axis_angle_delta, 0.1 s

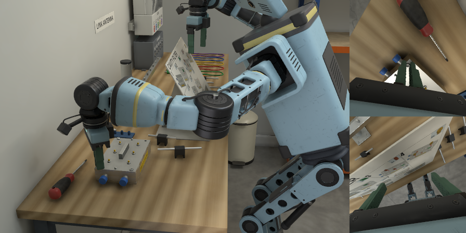R 379 52 1134, 0 0 -100, 0 -100 0, 110. L 418 660 936, 0 0 -100, 75 -66 0, 9. Base. Camera -149 1353 1468, 40 -82 -41, -90 -43 -1

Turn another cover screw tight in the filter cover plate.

right position: 0.0 0.0 0.0
left position: 0.0 -0.1 0.0; rotation: 0.00 0.00 -1.00 21.0; gripper: 1.9
base: 0.0 0.0 0.0
